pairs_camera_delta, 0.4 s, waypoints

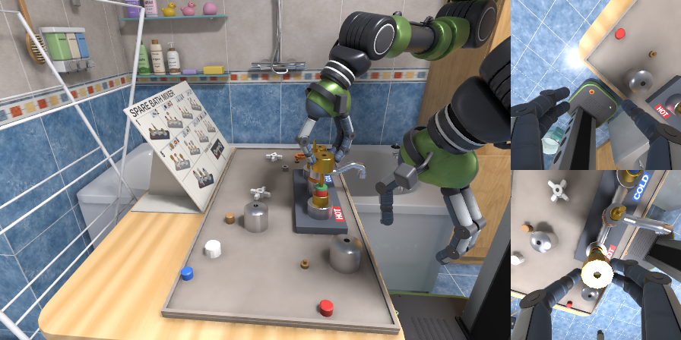R 141 -30 596, 2 89 45, 93 -19 32, 37, tips 0 -27 145, 12 28 146, -12 27 146. L 230 89 412, 2 90 43, -52 -36 77, 74, tips 0 46 145, 12 -45 146, -12 -45 147. Base. Camera 406, -3 -90 -43

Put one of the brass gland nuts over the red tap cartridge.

R: position x=+1 y=+32 z=+15 rotation rx=-1.2 ry=+0.0 rz=+0.1 grip=-14 thumb thumb_x=+0 thumb_y=+16 thumb_z=-5 index index_x=+0 index_y=-15 index_z=-4 middle middle_x=+0 middle_y=-12 middle_z=-4 | L: position x=-1 y=+1 z=+1 rotation rx=-0.3 ry=-0.1 rz=+0.3 grip=+1 thumb thumb_x=+0 thumb_y=+0 thumb_z=+0 index index_x=+0 index_y=+0 index_z=+0 middle middle_x=+0 middle_y=-1 middle_z=+0 | base forward=+0 left=+1 turn_left=+0.0
